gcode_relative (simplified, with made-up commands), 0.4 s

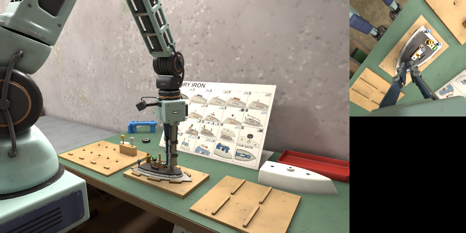R 420 -31 910, 0 0 -100, 50 87 0, 11. Base. Camera -108 -480 1204, 75 62 -23, 63 -78 -2

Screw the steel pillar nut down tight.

G91 G1 X0.0 Y0.0 Z0.0 A0.0 B0.0 C-43.9 S0.0
